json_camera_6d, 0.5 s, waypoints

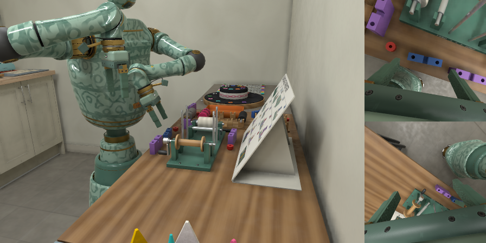R -200 -95 863, 3 95 30, -54 -24 80, 110. L -87 -6 1164, 45 87 20, -16 30 -94, 102. Base. Camera 424, -3 -95 -30
{"right": {"position": [-0.200, -0.095, 0.863], "rotation": [-0.838, 0.185, -0.513, -0.545, -0.236, 0.805], "gripper": 0.110}, "left": {"position": [-0.087, -0.006, 1.164], "rotation": [0.880, -0.389, -0.273, -0.158, 0.301, -0.940], "gripper": 0.102}, "base": [0.000, 0.000, 0.000]}

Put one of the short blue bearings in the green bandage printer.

{"right": {"position": [-0.200, -0.095, 0.863], "rotation": [-0.838, 0.185, -0.513, -0.545, -0.236, 0.805], "gripper": 0.110}, "left": {"position": [-0.065, 0.040, 1.175], "rotation": [0.881, -0.382, -0.279, -0.169, 0.298, -0.939], "gripper": 0.102}, "base": [0.000, 0.000, 0.000]}
